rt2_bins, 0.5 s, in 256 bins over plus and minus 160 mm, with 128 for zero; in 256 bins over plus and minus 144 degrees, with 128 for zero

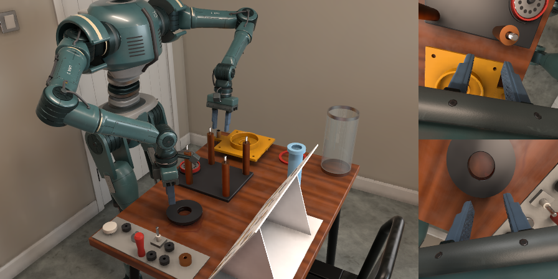R 384 -264 92, 0 0 -100, 71 -70 0, 44. L 347 112 157, 1 -19 -98, -100 -2 0, 41. Base. Camera 1029 -1024 818, -48 74 -47, 85 53 -4

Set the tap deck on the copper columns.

0 128 128 128 128 128 128 152 156 207 90 136 129 144 80 128 128 128
